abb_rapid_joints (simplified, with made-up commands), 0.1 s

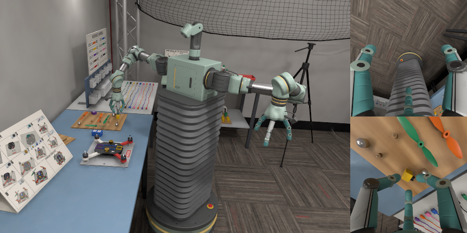R joints 73 107 -108 125 -126 70 -54, 190 -511 64, 0 1 -100, -55 -83 0, 40, tips 0 -28 146, 24 14 146, -24 14 146. L joints 93 110 -70 113 -138 143 -43, 205 578 304, 0 0 -100, 99 15 0, 142, tips 0 82 147, 71 -41 147, -71 -41 147. Torso joints 409. Base. Camera 1245 873 810, -71 -57 -41, -65 76 6
T_ROB_R: MoveAbsJ [73.3,107.2,-107.9,125.3,-126.0,70.4,-54.2], v10, fine, tool0;
T_ROB_R: g_MoveTo 39.9;
T_ROB_R: Set_thumb [0.0,-28.3,146.3];
T_ROB_R: Set_index [23.6,13.6,146.2];
T_ROB_R: Set_middle [-24.4,14.3,146.3];
T_ROB_L: MoveAbsJ [92.6,109.8,-70.3,113.2,-138.2,143.2,-42.9], v10, fine, tool0;
T_ROB_L: g_MoveTo 142.1;
T_ROB_L: Set_thumb [0.0,82.0,146.6];
T_ROB_L: Set_index [71.1,-41.0,146.5];
T_ROB_L: Set_middle [-71.1,-41.0,146.5];
Set_torso [409.0];
Set_base [0.0,0.0,0.0];

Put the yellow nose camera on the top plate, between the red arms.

T_ROB_R: MoveAbsJ [73.3,106.3,-109.5,124.9,-127.1,68.7,-51.9], v80, fine, tool0;
T_ROB_R: g_MoveTo 38.1;
T_ROB_R: Set_thumb [0.0,-26.3,146.3];
T_ROB_R: Set_index [22.6,13.6,146.2];
T_ROB_R: Set_middle [-23.4,13.3,146.3];
